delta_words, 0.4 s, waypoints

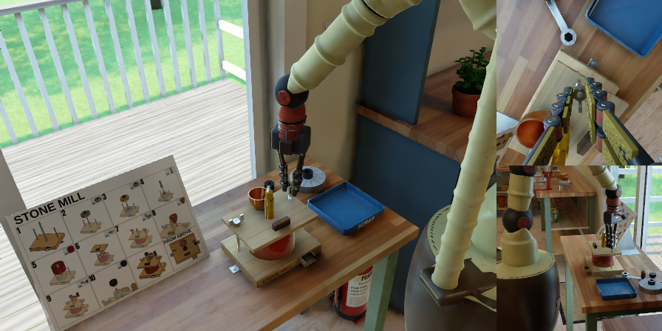R 78 717 947, 0 100 0, 93 0 -36, 17. Camera 892, -3 56 83, 100 5 0

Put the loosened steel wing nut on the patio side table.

R right 53 up 10 near 21 cw 19 close 7
